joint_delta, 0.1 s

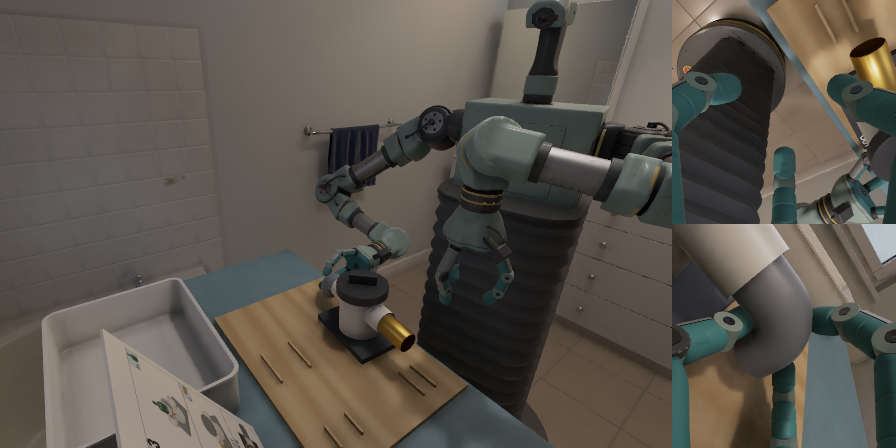R joints 23 54 -82 131 -23 -104 -159, 440 -265 65, 99 -13 -9, -9 -93 36, 40, tips 0 -29 147, 24 12 146, -24 13 146. L joints 91 19 -83 104 -128 120 25, 450 32 183, -1 0 -100, 94 -33 -1, 66, tips 0 41 147, 35 -20 147, -36 -20 147. Torso joints 403. Base. Camera 1000 179 525, -73 -56 -40, -62 78 3

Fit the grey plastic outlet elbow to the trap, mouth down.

R502492501497503499496485t500514495i495491497m507490496 L500500500500500500500501t500499500i500500500m500500500 B500500500
